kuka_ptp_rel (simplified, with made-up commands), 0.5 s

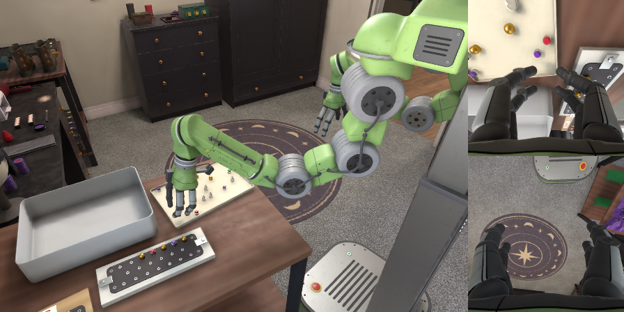R joints -11 -53 92 79 105 165 26, 362 -141 61, 0 0 -100, 0 100 0, 126, tips 18 -74 147, 18 74 147, -18 74 147, -18 -74 147. L joints 45 1 48 76 113 145 59, 394 565 59, 6 26 -96, -97 23 1, 29, tips 18 23 146, 18 -22 147, -18 -23 147, -18 22 146. Torso joints 623. Base. Camera -209 836 705, 63 -51 -59, -65 -76 -4

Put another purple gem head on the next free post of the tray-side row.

R: PTP_REL {A1 0.03, A2 -0.04, A3 -0.01, A4 0.05, A5 0.02, A6 -0.01, A7 -0.02}
L: PTP_REL {A1 -2.30, A2 0.29, A3 -1.17, A4 0.36, A5 -0.13, A6 -0.52, A7 2.50}
